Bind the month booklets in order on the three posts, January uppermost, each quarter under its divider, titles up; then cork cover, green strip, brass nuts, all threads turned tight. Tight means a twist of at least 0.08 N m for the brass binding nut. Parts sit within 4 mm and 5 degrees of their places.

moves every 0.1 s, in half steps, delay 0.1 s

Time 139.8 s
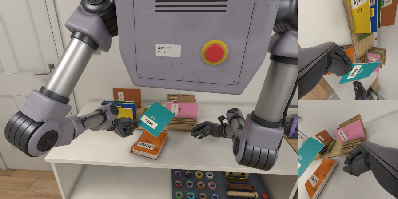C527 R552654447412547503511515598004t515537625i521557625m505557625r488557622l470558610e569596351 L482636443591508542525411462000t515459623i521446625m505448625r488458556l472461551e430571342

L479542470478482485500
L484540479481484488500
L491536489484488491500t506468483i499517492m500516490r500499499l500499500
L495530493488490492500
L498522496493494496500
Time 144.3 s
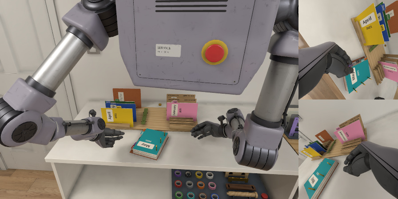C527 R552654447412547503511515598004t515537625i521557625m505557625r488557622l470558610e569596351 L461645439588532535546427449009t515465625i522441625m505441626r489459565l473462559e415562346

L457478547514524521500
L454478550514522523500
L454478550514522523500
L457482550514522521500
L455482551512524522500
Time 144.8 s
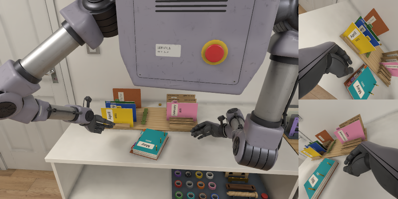C527 R552654447412547503511515598004t515537625i521557625m505557625r488557622l470558610e569596351 L449640451587545521546443432009t515465625i522441625m505442626r489460566l473462559e403555360

L456482554514524523500
L457484553512524522500
L458486551512524522500
L458486551514522523500
L461488551515522522500
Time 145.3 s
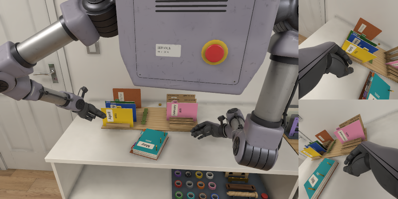C527 R552654447412547503511515598004t515537625i521557625m505557625r488557622l470558610e569596351 L437636464579561508539461417009t515465625i522441625m505442626r489460566l473462559e393546378

L462490550514524521500
L464490551512524522500
L465492550511524524500
L468496547514524523500
L471498544514524523500
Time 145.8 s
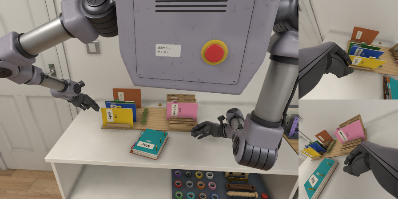C527 R552654447412547503511515598004t515537625i521557625m505557625r488557622l470558610e569596351 L426633478565576500525479406009t515465625i522441625m505442626r489460566l473462559e390541391

L475500542514524523500
L480504539514524523500
L487508535512524522500
L493512529512524522500
L499514521511522521500
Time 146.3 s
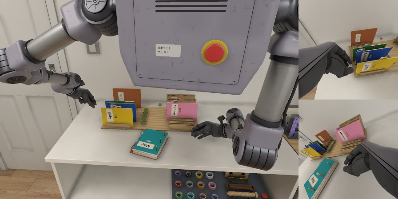C527 R552654447412547503511515598004t515537625i521557625m505557625r488557622l470558610e569596351 L419634489547588498505494400009t515465625i522441625m505442626r489460566l473462559e394549395

L508516512509516517500
L516518506508512512500
L518516501505506507500
L511508500503502503500
hold
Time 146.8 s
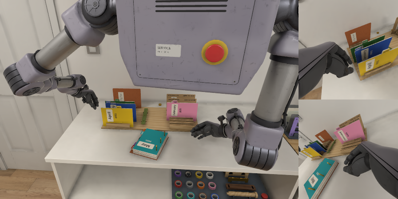C527 R552654447412547503511515598004t515537625i521557625m505557625r488557622l470558610e569596351 L421639492534594499491502400009t515465625i522441625m505442626r489460566l473462559e400559395

L500500500
hold
hold
L507502501
L514506499497500500500
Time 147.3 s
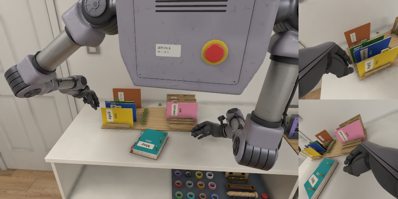C527 R552654447412547503511515598004t515537625i521557625m505557625r488557622l470558610e569596351 L422639492534594499491502400009t515465625i522441625m505442626r489460566l473462559e400560394

L520508499
L520506499497500500500
L525506499
L530508497
L527508497
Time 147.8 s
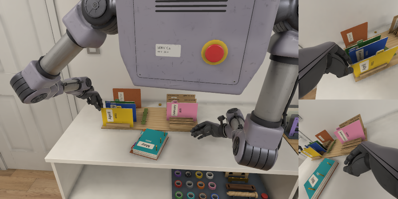C527 R552654447412547503511515598004t515537625i521557625m505557625r488557622l470558610e569596351 L428641492534594497491500400009t515465625i522441625m505442626r489460566l473462559e404564393

L521506498
L511502500
hold
hold
L500500500t500497500i500501500m500502500
Lt500494500i500504500m500506500
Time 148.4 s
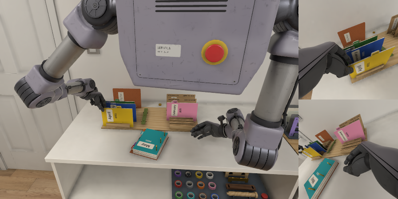C527 R552654447412547503511515598004t515537625i521557625m505557625r488557622l470558610e569596351 L432642491534594497491500400008t515465625i521441625m505442626r489460566l473462559e407568392

hold
Lt500494500i500505500m500506500
Lt500499499i500505500m500501499
Lt500497499m500502499
L501500499t502484494i500505498m500508496r500500499l500500499
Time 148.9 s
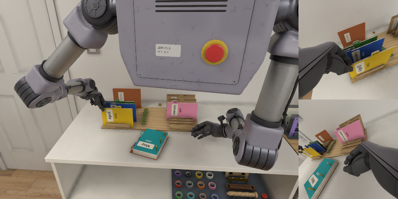C527 R552654447412547503511515598004t515537625i521557625m505557625r488557622l470558610e569596351 L432642491534594497491500400001t515461625i521446626m505446626r489460566l473462559e407568392

L501492499t504470487i499511495m500514493r500500497l500500497
L500480500t505462479i499516491m500518489
L499458501t505464480r500500497
L500442500499500499500i499517492m500519489r500500497l500500498
L500440497493494493500t506465481i499517492l500500498
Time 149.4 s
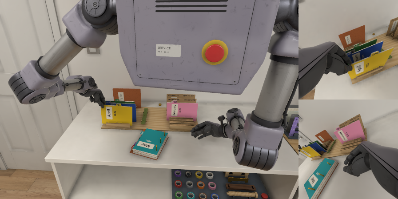C527 R552654447412547503511515598004t515537625i521557625m505557625r488557622l470558610e569596351 L432635491534594497491500400000t514458624i521446625m505447626r489460562l473462556e403564392

L505452494485488489500i499518491r500500497l500500498
L514470485478484485500r500499497l500499498
L519488477475482483500
L523496469474482481500r500499498l500499498
L527500465474482481500
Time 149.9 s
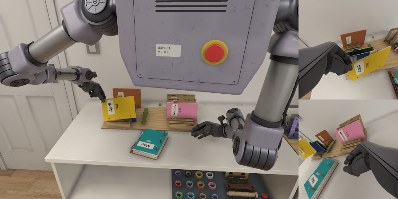C527 R552654447412547503511515598004t515537625i521557625m505557625r488557622l470558610e569596351 L435626487546588487503484401000t515458624i521446625m505447625r488459558l473461553e395550395

L531504463474480481500r500499498l500499498
L532508459474480481500
L534510458477482481500
L532510456475480483500
L535512456474480481500
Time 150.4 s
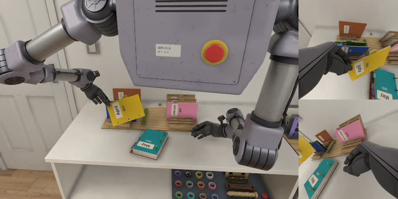C527 R552654447412547503511515598004t515537625i521557625m505557625r488557622l470558610e569596351 L445628476564574478516460410000t515458624i521446625m505447625r488458556l472460551e393548393

L535514456474482481500
L536516455474482481500
L535518453475482483500
L536518452475480483500
L536518455475480483500
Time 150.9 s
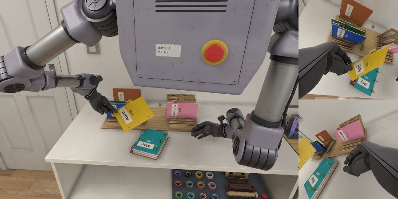C527 R552654447412547503511515598004t515537625i521557625m505557625r488557622l470558610e569596351 L455631463579556475522436426000t515458624i521445625m505447625r488458556l472460551e395552387

L535522453474482481500
L535522453475482480500
L533524455475482483500
L533524455475482483500
L535526456475480483500
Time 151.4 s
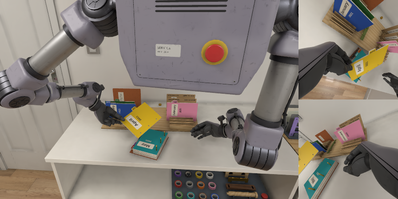C527 R552654447412547503511515598004t515537625i521557625m505557625r488557622l470558610e569596351 L465636451591536480521417448000t515458624i521445625m505448625r488458556l472460551e401560378

L532528459475480483500
L531530460474480481500i498520490m500517490r500499500
L527530465475482483500
L520530472477484484500
L515528478481486485500
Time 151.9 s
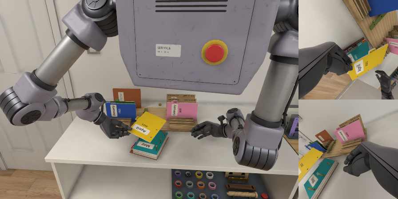C527 R552654447412547503511515598004t515537625i521557625m505557625r488557622l470558610e569596351 L474644441598516492513405472000t515458624i521445625m505448625r488457556l472460551e410568369

L509522487485488489500
L504518493490492493500
L500516497493496496500
L500512500
hold
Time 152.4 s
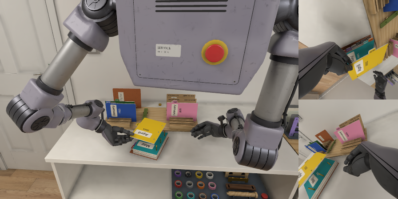C527 R552654447412547503511515598004t515537625i521557625m505557625r488557622l470558610e569596351 L476649438600508498507402484000t515458624i521445625m505448625r488457556l472460551e415573367

hold
L500500500
hold
L501502499
L504508498501500499500
L508514497
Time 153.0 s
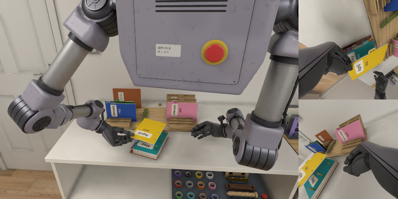C527 R552654447412547503511515598004t515537625i521557625m505557625r488557622l470558610e569596351 L476649438600508498507402484000t515458624i521445625m505448625r488457556l472460551e416574367

L513518495501500499500
L513518495503500500500
L507518498
L504518498
L503514500501500501500
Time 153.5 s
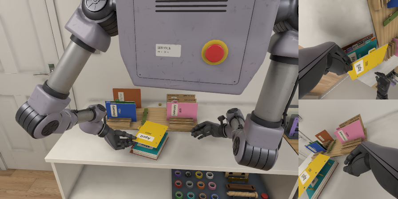C527 R552654447412547503511515598004t515537625i521557625m505557625r488557622l470558610e569596351 L478654437600507498507402482000t515458624i521445625m505448625r488457556l472460551e422578366

L500512500502500504500
L500506500505500510500
L501502499506500514500
L506500497509500519500
L507498498509498522500
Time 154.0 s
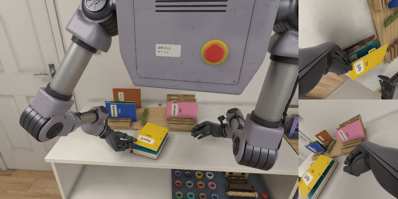C527 R552654447412547503511515598004t515537625i521557625m505557625r488557622l470558610e569596351 L479657437599514499513403480000t515458624i521445625m505448625r488457556l472460551e424579364

L504498498506498514500
Lt505466482i498521490m500517491
L501500501
L501498501500500500500
hold
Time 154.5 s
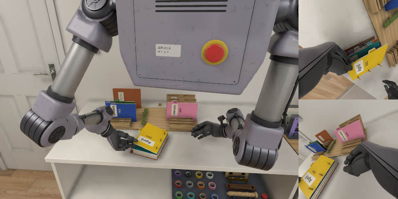C527 R552654447412547503511515598004t515537625i521557625m505557625r488557622l470558610e569596351 L479657437597524500524406475000t515458624i521445625m505448626r488457556l472460551e427579359

hold
Lt504473488i499516493m500513493
L500502500t501491497i500505498m500504498
L500502500501500501500t500501500i500499500m500499500
hold
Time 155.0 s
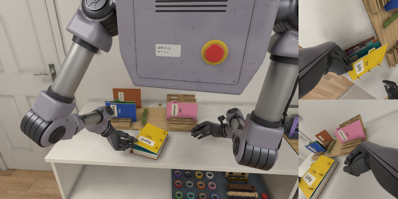C527 R552654447412547503511515598004t515537625i521557625m505557625r488557622l470558610e569596351 L479657437597525500524406475000t516460625i521444625m505447626r488457556l472460551e427579359

L501500499501502501500m500499500
L499500499t500500499i500499500m500499500
L487500499t500502500i500498500m500497500
L473500500t499506499i501495499m500494499r500501503l500501502
L459498500r500501505l500501504
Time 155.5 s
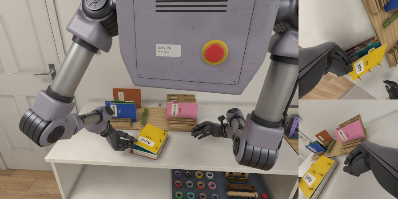C527 R552654447412547503511515598004t515537625i521557625m505557625r488557622l470558610e569596351 L478657437597526499525407474003t515462624i521442626m505445626r488457556l472460551e426579359

L452492502501500501500t500503500i500497500m500497500r500501505l500501504
L459472509506504503500i500500501r500501505l500501505
L471450522513508507500i500502500r500501505l500501504
L488442543520514508500i500503500m500501500r500501504l500501504
L501442564526518507500r500501503
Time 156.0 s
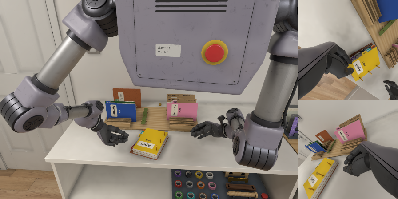C527 R552654447412547503511515598004t515537625i521557625m505557625r488557622l470558610e569596351 L468648442595530496527411464010t515466624i522440625m505441626r489459565l473462558e411568365

L513448577529518507500
L522450585530518509500
L528458588527516509500
L531464591526516507500
L534468591526516507500
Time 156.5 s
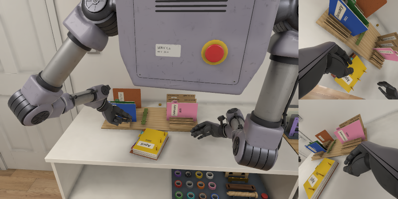C527 R552654447412547503511515598004t515537625i521557625m505557625r488557622l470558610e569596351 L473636464591539489525425438009t515466624i521441625m505441626r489460566l473462559e414575377

L535470589526516507500
L539474590526516507500
L541478592526514507500
L542480590524514509500
L543482589524516509500
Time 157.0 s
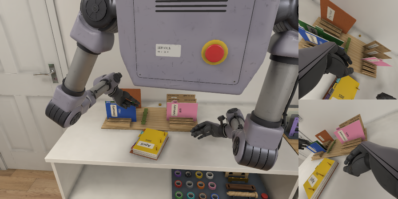C527 R552654447412547503511515598004t515537625i521557625m505557625r488557622l470558610e569596351 L482630487587548487520442421009t515466624i521441625m505441626r489460566l473462559e427585390

L545486587524516509500
L546490586526514507500
L549494586527514509500
L552498586527516509500
L554502583527516509500
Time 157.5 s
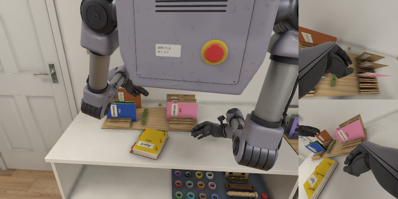C527 R552654447412547503511515598004t515537625i521557625m505557625r488557622l470558610e569596351 L496628513580559486508467406009t515466624i521441625m505441626r489460566l473462559e452591414

L554510580527516512500
L558520573529516510500
L562528565527516509500
L556538546524514509500
L545542528520510508500
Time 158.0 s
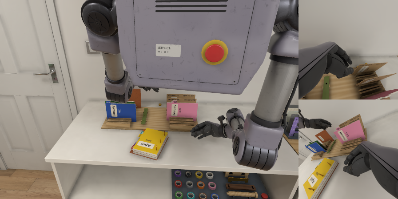C527 R552654447412547503511515598004t515537625i521557625m505557625r488557622l470558610e569596351 L510632531573567489496489401009t515466624i521441625m505441626r489460566l473462559e467586430

L535540513514506505500
L526528502509504502500
L513516498
hold
hold
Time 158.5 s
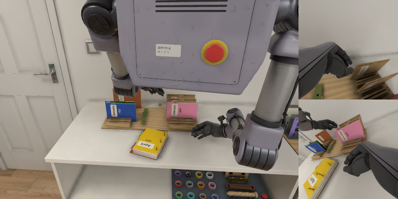C527 R552654447412547503511515598004t515537625i521557625m505557625r488557622l470558610e569596351 L517640533571570492491498400009t515466624i521441625m505441626r489460566l473462559e475582435

L500500500
hold
L507502501
L514504499
L518504501499498501500
L518506498
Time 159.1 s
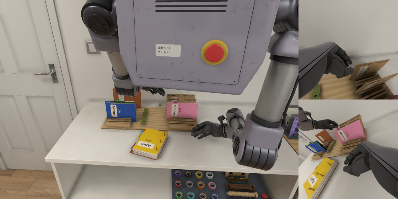C527 R552654447412547503511515598004t515537625i521557625m505557625r488557622l470558610e569596351 L519641533571570492491498400009t515466624i521441625m505441626r489460566l473462559e476582436

L524506498501500501500
L531508496
L530506497
L521506498
hold
